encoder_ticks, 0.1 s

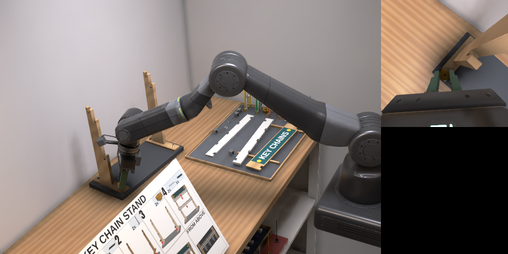R joints -22 68 44 7 51 -23, 773 248 48, 22 20 -96, 66 -75 -1, 23. Torso joints 489. Base. Camera -241 1352 1107, 47 -72 -51, -86 -51 -8
1794,2824,2554,2132,2633,1790,23,489,0,0,2048

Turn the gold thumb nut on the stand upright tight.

1765,2819,2590,2007,2593,2186,0,489,0,0,2048
